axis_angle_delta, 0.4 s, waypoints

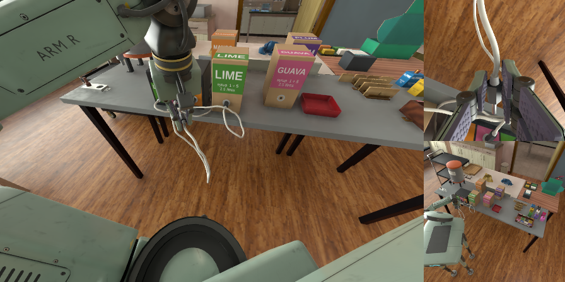R 533 -50 902, 19 0 -98, -1 100 0, 16. Base. Camera 231 -26 1138, 64 -22 -74, -32 -95 0

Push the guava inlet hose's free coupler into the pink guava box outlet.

position: -3.3 -15.8 1.3; rotation: -0.02 -0.14 -0.99 26.1; gripper: 0.0
base: 0.0 0.0 0.0
